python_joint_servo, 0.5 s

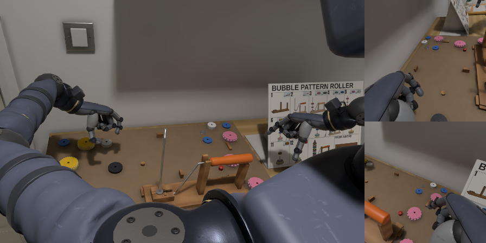R joints 56 93 -68 133 76 -35 50, 416 -265 188, -3 45 -89, 100 7 0, 72, tips 15 -12 123, 15 105 124, 6 44 75, -10 40 66, -21 39 60. L joints 76 36 -82 51 126 -74 -44, 610 207 127, -39 -24 -89, -53 85 1, 32, tips 15 -14 113, 15 -79 113, 6 -43 74, -10 -40 66, -21 -39 59. Torso joints 705. Base. Camera -45 266 670, 74 -33 -58, -33 -94 11
right.servo_j([0.978, 1.631, -1.191, 2.317, 1.334, -0.619, 0.864])
right.gripper.move(0.072)
right.move_thumb(0.015, -0.012, 0.123)
right.move_index(0.015, 0.105, 0.124)
right.move_middle(0.006, 0.044, 0.075)
right.move_ring(-0.010, 0.040, 0.066)
right.move_little(-0.021, 0.039, 0.060)
left.servo_j([1.318, 0.633, -1.426, 0.883, 2.198, -1.298, -0.771])
left.gripper.move(0.032)
left.move_thumb(0.015, -0.014, 0.113)
left.move_index(0.015, -0.079, 0.113)
left.move_middle(0.006, -0.043, 0.074)
left.move_ring(-0.010, -0.040, 0.066)
left.move_little(-0.021, -0.039, 0.059)
torso.move(0.705)
base.move(0.000, 0.000, 0.000)

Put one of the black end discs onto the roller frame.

right.servo_j([0.977, 1.631, -1.191, 2.317, 1.334, -0.617, 0.863])
right.move_index(0.015, 0.106, 0.124)
right.move_middle(0.006, 0.043, 0.075)
left.servo_j([1.212, 0.560, -1.408, 0.752, 2.192, -1.239, -0.882])
left.gripper.move(0.036)
left.move_thumb(0.015, -0.012, 0.111)
left.move_index(0.015, -0.081, 0.112)
left.move_middle(0.006, -0.044, 0.074)
left.move_ring(-0.009, -0.040, 0.066)
left.move_little(-0.021, -0.040, 0.059)
base.move(0.000, 0.000, 0.001)
